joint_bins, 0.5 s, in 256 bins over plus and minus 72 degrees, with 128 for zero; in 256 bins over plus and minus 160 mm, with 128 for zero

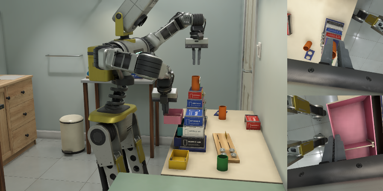R joints 89 35 -108 135 76 -58 1, 253 -28 152, -6 33 -94, 98 19 0, 1. L joints 137 52 -114 121 121 -89 -16, 340 199 361, 0 0 -100, -98 -20 0, 11. Torso joints 471. Base. Camera 733 -1475 577, -37 90 -22, 93 37 -2

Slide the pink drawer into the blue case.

127 127 128 124 130 129 124 0 128 128 128 128 128 128 128 27 128 128 128 128
